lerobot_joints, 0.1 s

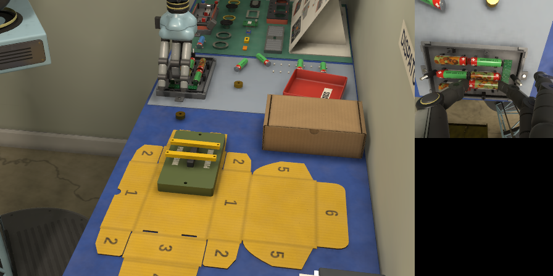R joints -6 35 -8 131 18 15 105, 539 -6 866, 1 0 -100, -54 -84 -1, 59, tips 0 -43 176, 30 109 169, 0 39 178, -30 109 169. Torso joints 552. Base. Camera 18 -1348 1610, 34 75 -57, 91 -41 0
{"j1.pos": -5.8, "j2.pos": 34.9, "j3.pos": -7.6, "j4.pos": 130.8, "j5.pos": 17.5, "j6.pos": 14.8, "j7.pos": 105.4, "grip.pos": 39, "thumb_x.pos": 0.0, "thumb_y.pos": -43.5, "thumb_z.pos": 175.7, "index_x.pos": 30.3, "index_y.pos": 109.4, "index_z.pos": 168.6, "middle_x.pos": 0.0, "middle_y.pos": 38.7, "middle_z.pos": 177.6, "ring_x.pos": -30.3, "ring_y.pos": 109.0, "ring_z.pos": 168.8, "t1.pos": 552.0, "forward.pos": 0.0, "left.pos": 0.0, "turn_left.pos": 0.0}

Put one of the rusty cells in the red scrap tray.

{"j1.pos": -6.1, "j2.pos": 34.2, "j3.pos": -8.0, "j4.pos": 130.9, "j5.pos": 17.4, "j6.pos": 15.4, "j7.pos": 105.5, "grip.pos": 29, "thumb_x.pos": 0.0, "thumb_y.pos": -30.1, "thumb_z.pos": 172.9, "index_x.pos": 30.3, "index_y.pos": 101.6, "index_z.pos": 173.5, "middle_x.pos": 0.0, "middle_y.pos": 20.7, "middle_z.pos": 173.6, "ring_x.pos": -30.3, "ring_y.pos": 101.1, "ring_z.pos": 173.7, "t1.pos": 552.1, "forward.pos": 0.2, "left.pos": 0.0, "turn_left.pos": 0.0}
